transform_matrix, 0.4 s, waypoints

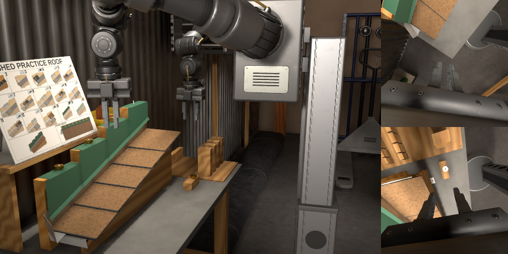R 376 -301 310, 1 0 -100, -99 11 -1, 40. L 440 299 415, 0 0 -100, -96 -26 0, 14. Base. Camera -22 1237 652, 24 -94 -24, -97 -25 -1
right matrix: -0.114 -0.993 0.008 0.376 -0.994 0.114 -0.003 -0.301 0.003 -0.008 -1.000 0.310; gripper: 0.040
left matrix: 0.263 -0.965 -0.001 0.440 -0.965 -0.263 0.002 0.299 -0.002 0.000 -1.000 0.415; gripper: 0.014
base: 0.000 0.000 0.000

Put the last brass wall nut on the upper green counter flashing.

right matrix: -0.099 -0.995 0.000 0.348 -0.995 0.099 -0.005 -0.309 0.005 0.000 -1.000 0.169
left matrix: 0.263 -0.965 -0.001 0.441 -0.965 -0.263 0.002 0.300 -0.003 0.000 -1.000 0.414
